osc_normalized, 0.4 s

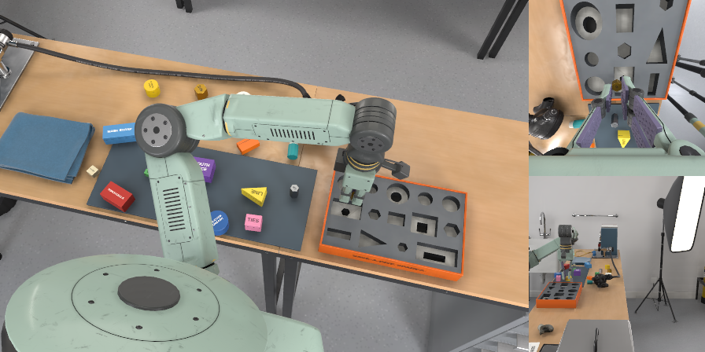R 548 -208 94, 1 0 -100, -100 4 -1, 14. Camera 88 -147 1000, 45 12 -89, 22 -98 -2

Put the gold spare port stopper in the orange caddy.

[-0.061, 0.039, -0.080, 0.002, -0.005, 0.025, 0.85]
